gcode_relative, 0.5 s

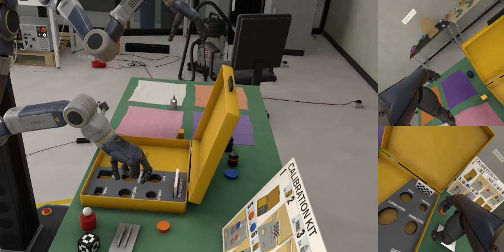R 454 -340 125, 2 0 -100, 100 -3 2, 56, tips 15 11 124, 24 82 125, 6 82 125, -10 41 66, -22 39 59. L 575 141 379, 0 0 -100, -100 0 0, 96, tips 15 12 123, 21 -106 124, 4 -106 125, -13 -107 122, -28 -104 102. Base. Camera 622 -1152 771, -1 87 -50, 100 5 6

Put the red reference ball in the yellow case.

T1 G91 G1 X-81.6 Y-55.0 Z-6.7 A0.1 B0.3 C1.1 S65.6
T1 M100 (thumb) -0.2 -4.0 0.0
T1 M100 (index) 0.0 3.3 0.0
T1 M100 (middle) 0.0 3.8 0.0
T2 G91 G1 X0.4 Y0.6 Z-0.3
